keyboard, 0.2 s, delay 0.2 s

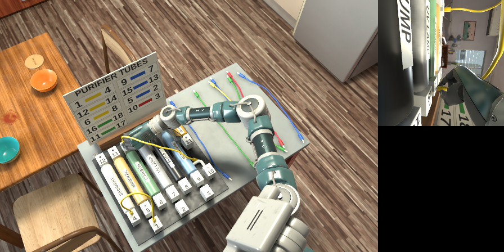R -255 1225 639, -74 61 28, -45 -15 -88, 0, tips 5 45 120, 15 64 127, 7 45 63, -11 43 56, -22 41 51. Base. Camera 2092, 0 87 50, 100 1 0

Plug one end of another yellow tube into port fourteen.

> thumb -4 -35 14 index -7 38 18 middle -1 -1 7 ring 0 -1 4 little 1 -2 5 B 0 0 0.1
